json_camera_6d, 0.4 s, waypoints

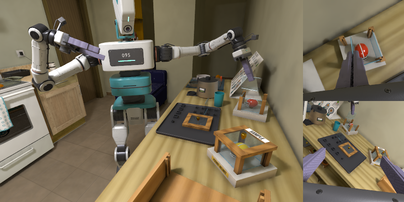R -234 -211 717, 94 31 15, 14 6 -99, 128. L 541 -120 863, 36 93 3, -72 30 -63, 2. Base. Camera 446, -6 -92 -39
{"right": {"position": [-0.234, -0.211, 0.717], "rotation": [0.315, -0.949, -0.013, 0.138, 0.059, -0.989], "gripper": 0.128}, "left": {"position": [0.541, -0.120, 0.863], "rotation": [0.591, -0.207, -0.780, -0.721, 0.298, -0.625], "gripper": 0.002}, "base": [0.000, 0.000, 0.000]}

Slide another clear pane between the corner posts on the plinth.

{"right": {"position": [-0.234, -0.211, 0.717], "rotation": [0.314, -0.949, -0.013, 0.139, 0.060, -0.989], "gripper": 0.128}, "left": {"position": [0.575, -0.113, 0.868], "rotation": [0.678, -0.259, -0.688, -0.600, 0.347, -0.721], "gripper": 0.000}, "base": [0.000, 0.000, 0.000]}
